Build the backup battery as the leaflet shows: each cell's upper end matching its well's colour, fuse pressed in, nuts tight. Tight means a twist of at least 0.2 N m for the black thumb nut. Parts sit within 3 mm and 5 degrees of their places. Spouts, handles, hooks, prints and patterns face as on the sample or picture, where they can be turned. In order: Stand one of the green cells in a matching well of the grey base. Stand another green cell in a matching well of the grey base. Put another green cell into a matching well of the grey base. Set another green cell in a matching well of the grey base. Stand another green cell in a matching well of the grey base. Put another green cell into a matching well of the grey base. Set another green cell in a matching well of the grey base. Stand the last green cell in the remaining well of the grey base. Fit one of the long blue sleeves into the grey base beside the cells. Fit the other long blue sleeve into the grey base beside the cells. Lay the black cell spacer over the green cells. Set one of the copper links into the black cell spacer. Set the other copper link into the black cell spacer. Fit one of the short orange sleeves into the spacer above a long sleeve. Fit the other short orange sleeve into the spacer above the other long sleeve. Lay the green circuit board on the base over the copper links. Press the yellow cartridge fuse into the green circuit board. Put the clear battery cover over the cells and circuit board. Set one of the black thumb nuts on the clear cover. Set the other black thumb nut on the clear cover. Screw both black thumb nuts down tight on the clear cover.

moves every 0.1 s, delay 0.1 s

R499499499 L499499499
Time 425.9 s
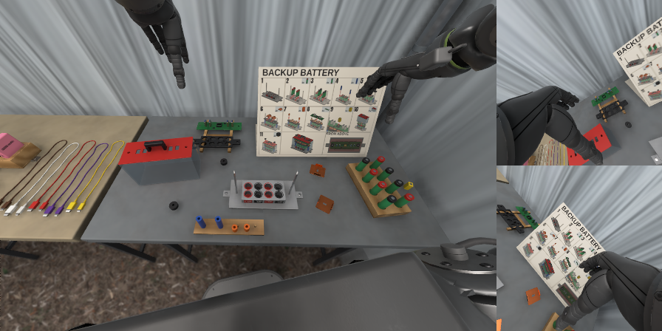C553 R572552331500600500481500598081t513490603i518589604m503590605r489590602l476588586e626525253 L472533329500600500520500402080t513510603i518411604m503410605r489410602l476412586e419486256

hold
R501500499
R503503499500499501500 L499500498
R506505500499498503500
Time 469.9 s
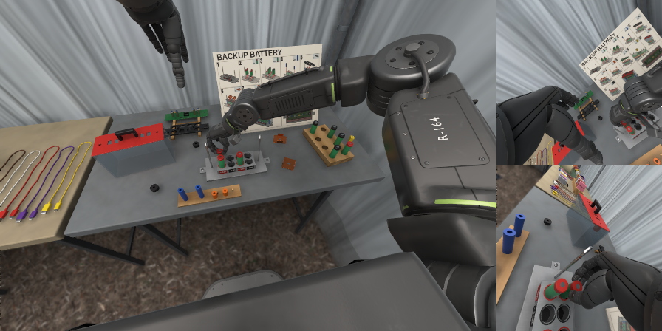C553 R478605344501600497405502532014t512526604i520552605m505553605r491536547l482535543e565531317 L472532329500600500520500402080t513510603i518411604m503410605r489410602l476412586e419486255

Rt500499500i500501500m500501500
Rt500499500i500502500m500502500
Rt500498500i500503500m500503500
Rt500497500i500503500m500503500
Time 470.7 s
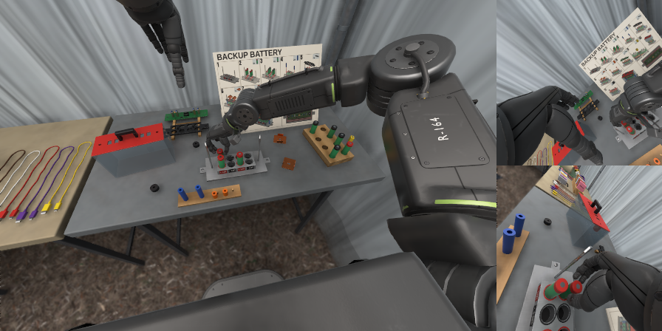C553 R478605344501600497405502532026t512520604i520558605m505559605r491535550l482534545e565531317 L472532329500600500520500402080t513510603i518411604m503410605r489410602l476412586e419486255

Rr500500503l500500503
Rt500499500r500500502
hold
R500498499l501500501
R501494499r500500501
R501486499
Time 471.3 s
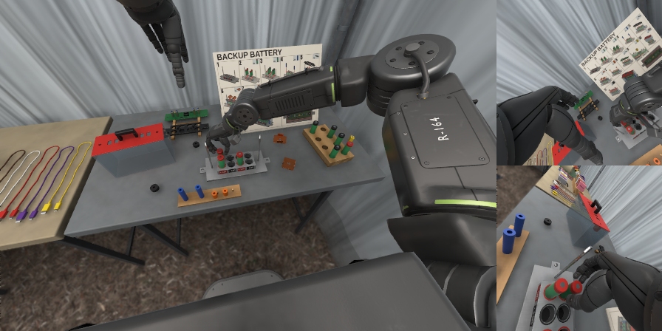C553 R478605344501600497405502532028t513519604i520559605m505560605r492534554l482533549e565531317 L472532329500600500520500402080t513510603i518411604m503410605r489410602l476412586e419486255

R507473499501499500500r500499501
R516459499502499499500e519481491
R528452499503498499500e531478486
R540453496504498499500e541479481
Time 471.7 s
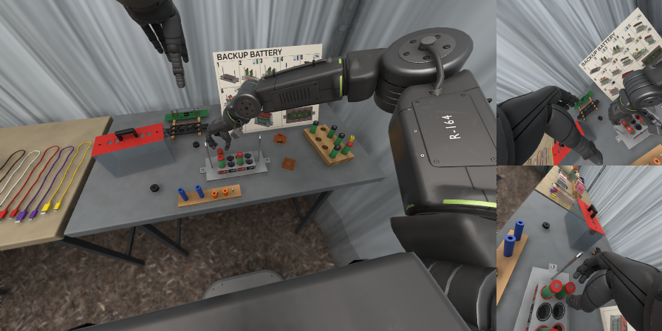C553 R480597344501600498405502532028t513519604i520559605m505560605r492534555l482533549e569528315 L472532329500600500520500402080t513510603i518411604m503410605r489410602l476412586e419486255

R551462493504498499500e551486477
R560476489504498499500e558495473
R566488487504498499500e560504470
R569496486504498498500e561511466
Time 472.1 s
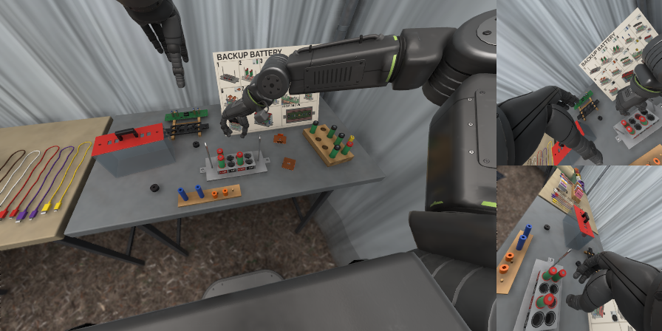C553 R496584343501600503405501530028t513519604i520559605m505560605r492534555l482533549e584522308 L472532329500600500520500402080t513510603i518411604m503410605r489410602l476412586e419486255

R570499488504498498500e558516463
R570500490504498498500e554520460
R570500494504498498500e550525458
R570500498504498498500e544526457
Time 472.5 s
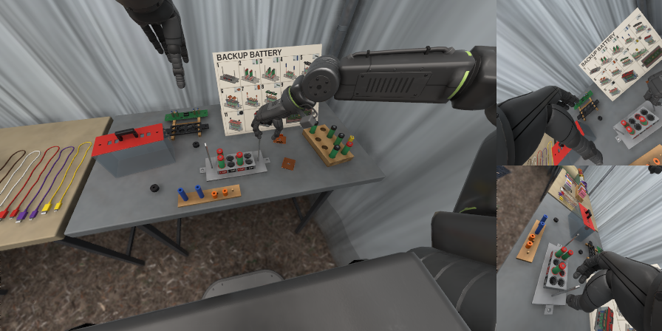C553 R519583340503600508404500528028t513519604i520559605m505560605r492534555l482533549e604527296 L472533329500600500520500402080t513510603i518411604m503410605r489410602l476412586e419486255

R570501502504498498500e538528458
R570501505504497498500e532526459
R569501508504497498500e525525464
R569500511504498498500e519521468
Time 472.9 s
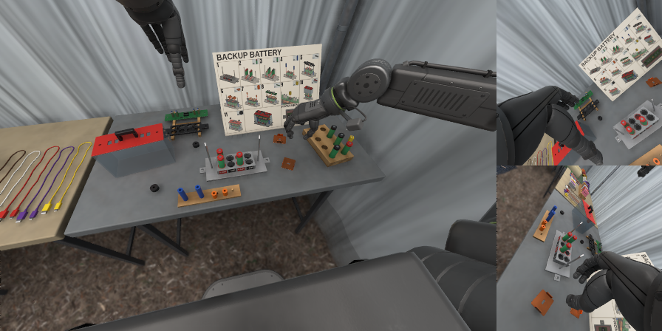C553 R542583340503599513403500525028t513519604i520559605m505560605r492534555l482533549e618536282 L472532329500600500520500402080t513510603i518411604m503410605r489410602l476412586e419486255

R568500515504498498500
R568500518504498498500
R567502521504498498500
R566507522505498498500
